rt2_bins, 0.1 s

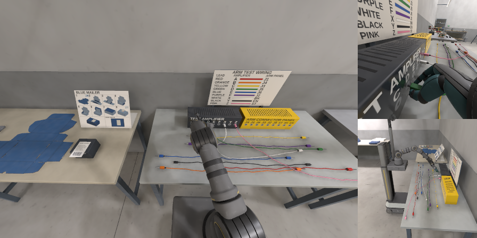R 677 -46 55, 65 -5 -76, -7 -100 1, 6, tips 12 28 103, 13 55 104, 5 38 53. Base. Camera 22 161 761, 71 2 -70, 3 -100 0

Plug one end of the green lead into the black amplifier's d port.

0 127 128 128 128 124 130 236 128 128 128 128 128 128 128 128 128 128 128 128
